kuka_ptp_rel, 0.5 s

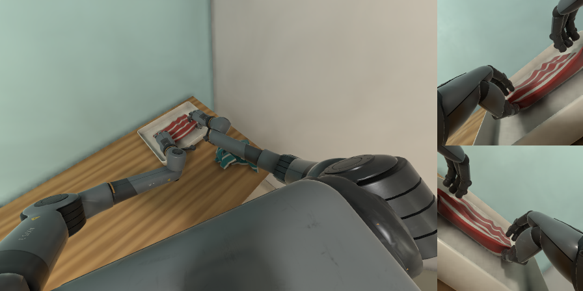R joints 19 23 -37 73 10 -8 22, 679 -103 846, 47 24 -85, 75 39 53, 31, tips 17 23 123, 26 70 124, 6 70 124, -15 70 121. L joints 46 29 -92 78 -20 -76 121, 615 66 846, 51 14 -85, -82 -22 -53, 31, tips 17 -23 123, 26 -70 124, 6 -70 124, -15 -71 121. Torso joints 747. Base. Head -22 58. Camera 115 -26 1487, 49 -20 -85, -38 -93 0

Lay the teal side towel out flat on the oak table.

R: PTP_REL {A1 -1.32, A2 9.58, A3 -2.22, A4 15.17, A5 3.74, A6 -12.15, A7 4.24}
R: GRIP(30.2)
L: PTP_REL {A1 1.32, A2 5.37, A3 2.46, A4 14.13, A5 5.88, A6 -5.52, A7 -6.26}
L: GRIP(30.7)
SET_torso({t1 -0.9})
